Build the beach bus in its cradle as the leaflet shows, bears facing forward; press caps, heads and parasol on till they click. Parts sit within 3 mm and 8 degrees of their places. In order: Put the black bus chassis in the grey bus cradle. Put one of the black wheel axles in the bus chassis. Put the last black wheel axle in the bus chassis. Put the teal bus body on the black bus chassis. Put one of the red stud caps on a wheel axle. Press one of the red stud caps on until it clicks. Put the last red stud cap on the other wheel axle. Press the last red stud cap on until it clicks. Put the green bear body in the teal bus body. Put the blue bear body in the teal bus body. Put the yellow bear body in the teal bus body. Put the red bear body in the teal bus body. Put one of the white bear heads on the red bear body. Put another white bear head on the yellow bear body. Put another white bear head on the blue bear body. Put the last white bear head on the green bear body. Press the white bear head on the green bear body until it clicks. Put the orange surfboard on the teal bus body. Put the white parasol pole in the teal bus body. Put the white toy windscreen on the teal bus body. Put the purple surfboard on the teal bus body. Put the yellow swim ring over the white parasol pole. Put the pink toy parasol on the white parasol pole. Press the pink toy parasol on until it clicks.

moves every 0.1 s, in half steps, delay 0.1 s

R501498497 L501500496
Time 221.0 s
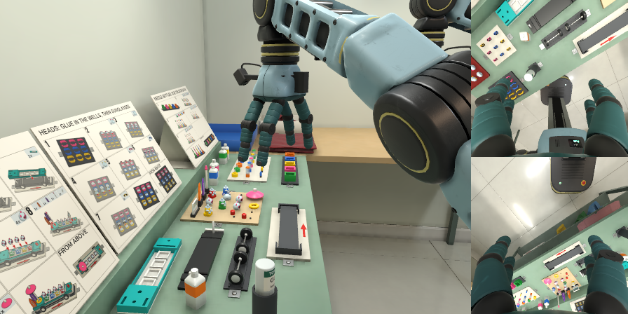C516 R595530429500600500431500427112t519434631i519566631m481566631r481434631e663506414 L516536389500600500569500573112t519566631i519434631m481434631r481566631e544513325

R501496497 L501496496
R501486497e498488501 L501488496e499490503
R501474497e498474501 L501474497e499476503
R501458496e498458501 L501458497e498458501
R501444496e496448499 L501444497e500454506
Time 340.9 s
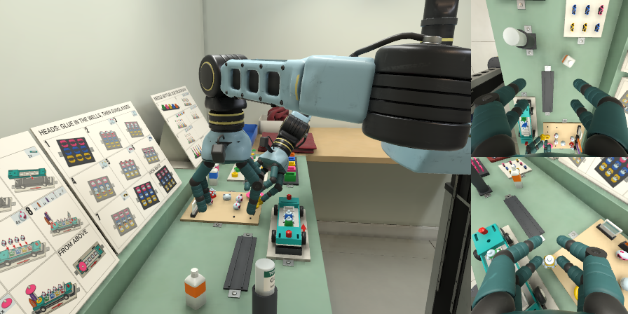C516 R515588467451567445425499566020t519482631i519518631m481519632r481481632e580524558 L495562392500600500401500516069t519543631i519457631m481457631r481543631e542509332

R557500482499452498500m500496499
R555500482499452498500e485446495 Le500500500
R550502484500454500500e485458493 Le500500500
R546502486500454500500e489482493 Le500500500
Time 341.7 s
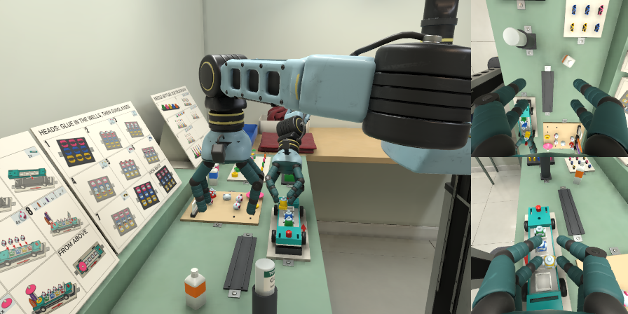C516 R532590461485567427402500520020t519482631i519518631m481519632r481481631e578518558 L495562392500600500401500516069t519543631i519457631m481457631r481543631e542509332

R519510493500484500500
Rm500495498
hold
hold
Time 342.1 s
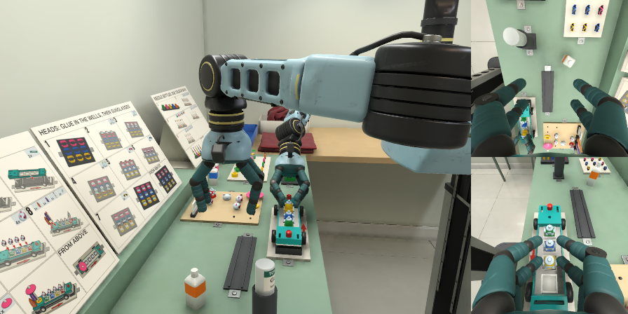C516 R534591460489567427401500515020t519482631i519518631m481519631r481481631e578520558 L495562392500600500401500516069t519543631i519457631m481457631r481543631e542509332

hold
R502504499497502499500m500495499
R500508500495502498500
R501508502
R501504502497502499500
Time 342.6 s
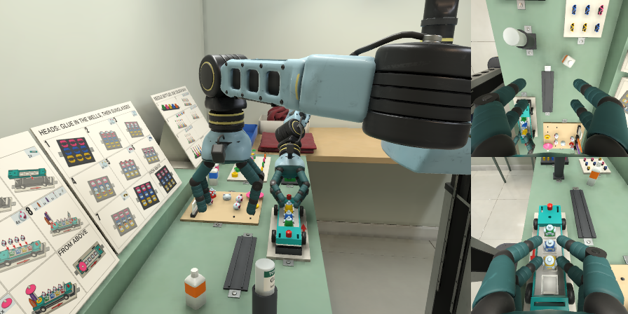C516 R534592460489566425401501515020t519482631i519518631m481519631r481481631e578521558 L495562392500600500401500516069t519543631i519457631m481457631r481543631e542509332

Rr500505499
Rm500494499
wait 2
R504500499r500506498
hold
R504502499
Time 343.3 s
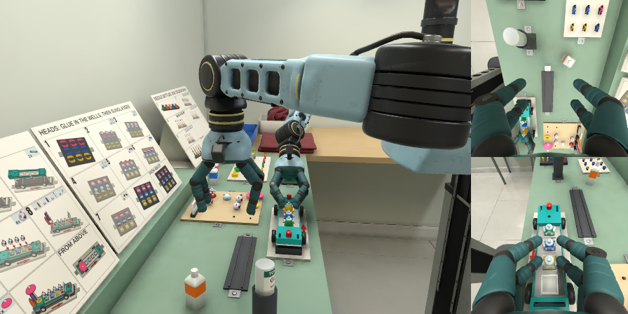C516 R534592460489566425401501516020t519482631i519518631m481518632r481481631e579521558 L495562392500600500401500516069t519543631i519457631m481457631r481543631e542509332

R504504499m500494498
R502506499
R502506499
R502504499
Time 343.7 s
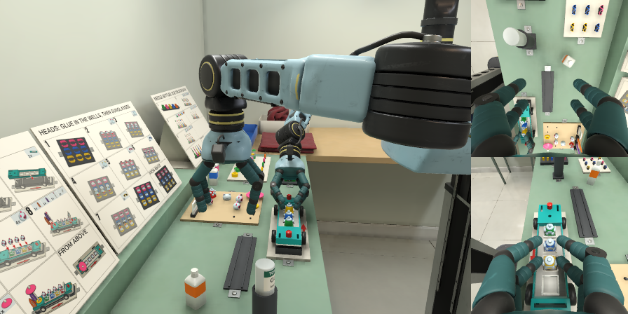C516 R534593460489566425401501516020t519482631i519518631m481518631r481481631e578522558 L495562392500600500401500516069t519543631i519457631m481457631r481543631e542509332

hold
hold
R502502499r500507499
R502504499
R502506499m500494497r500507498
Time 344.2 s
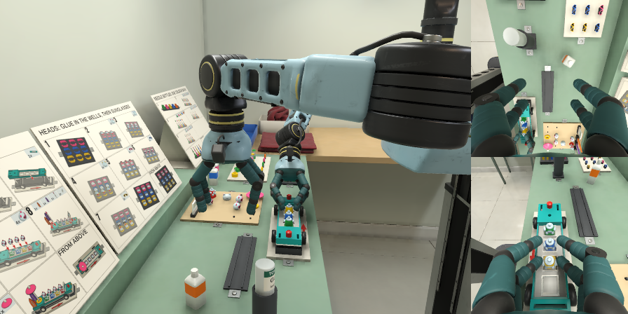C516 R534593460489566425401501516020t519482631i519518631m481518631r481481632e578522558 L495562392500600500401500516069t519543631i519457631m481457631r481543631e542509332

R502506499
hold
hold
R503500501r500506498
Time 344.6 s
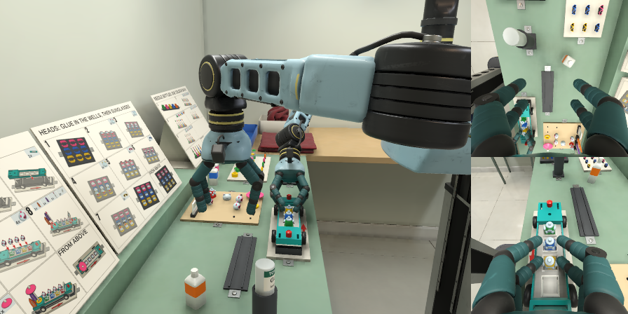C516 R534594460489566425401501516020t519482631i519518631m481519630r481482631e578522558 L495562392500600500401500516069t519543631i519457631m481457631r481543631e542509332

Rm500494499
hold
hold
Rt500495500i500505500m500499499r500501498
Rm500500499r500500499
